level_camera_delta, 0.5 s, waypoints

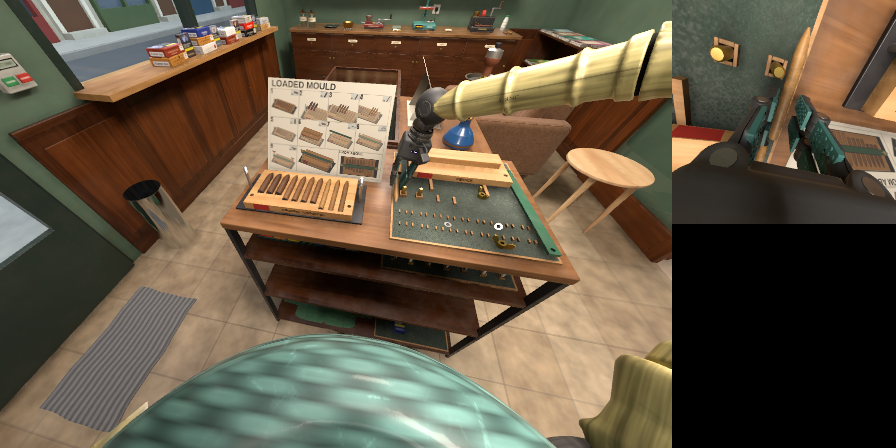R 208 452 610, -17 98 3, -97 -17 18, 24. Camera 492, 0 74 67, 100 0 0

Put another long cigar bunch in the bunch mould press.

R500508501500500500487
